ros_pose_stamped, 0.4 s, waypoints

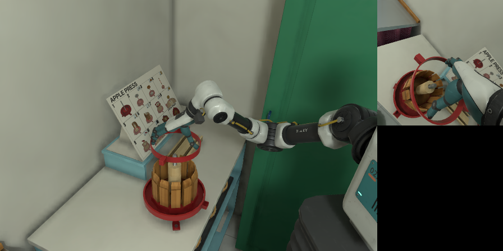R 456 -412 1133, -5 2 -100, 97 -24 -6, 96, tips 14 -19 117, 21 130 107, 5 131 108, -11 130 105, -39 124 84. Base. Camera 517 363 1727, -10 -83 -55, -99 10 3
pose: {position: {x: 0.4559, y: -0.4125, z: 1.1334}, orientation: {x: -0.788, y: -0.615, z: 0.016, w: 0.023}}
gripper: {position: 0.0960}
thumb: {thumb_x: 0.0143, thumb_y: -0.0192, thumb_z: 0.1168}
index: {index_x: 0.0211, index_y: 0.1304, index_z: 0.1066}
middle: {middle_x: 0.0047, middle_y: 0.1306, middle_z: 0.1082}
ring: {ring_x: -0.0112, ring_y: 0.1298, ring_z: 0.1052}
little: {little_x: -0.0386, little_y: 0.1244, little_z: 0.0840}
base: {forward: 0.0000, left: 0.0000, turn_left: 0.000}

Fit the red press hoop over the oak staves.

pose: {position: {x: 0.4603, y: -0.4175, z: 1.1311}, orientation: {x: -0.789, y: -0.614, z: 0.017, w: 0.025}}
thumb: {thumb_x: 0.0167, thumb_y: -0.0399, thumb_z: 0.1020}
index: {index_x: 0.0211, index_y: 0.1350, index_z: 0.1029}
middle: {middle_x: 0.0038, middle_y: 0.1379, middle_z: 0.1037}
ring: {ring_x: -0.0136, ring_y: 0.1401, ring_z: 0.0974}
little: {little_x: -0.0386, little_y: 0.1243, little_z: 0.0833}
base: {forward: 0.0026, left: -0.0011, turn_left: 0.002}
